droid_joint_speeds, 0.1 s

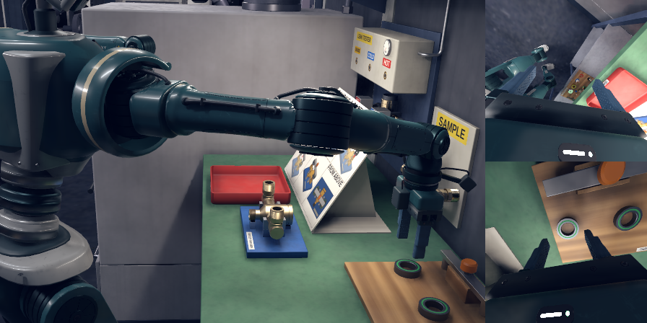R joints 101 75 -117 70 -81 75 -143, 435 -577 77, 1 1 -100, -69 -72 -1, 68. L joints 93 49 -87 122 -85 94 -44, 370 170 174, -2 1 -100, 89 -46 -2, 110. Torso joints 435. Base. Camera -455 -892 545, 72 61 -33, 65 -76 3

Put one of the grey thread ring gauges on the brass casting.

[-0.01, -0.01, 0.00, -0.04, 0.02, -0.01, -0.03, 0.38, 0.00, 0.00, 0.00, 0.00, 0.00, 0.00, 0.00, 0.00, 0.000, 0.000, 0.000, 0.00]
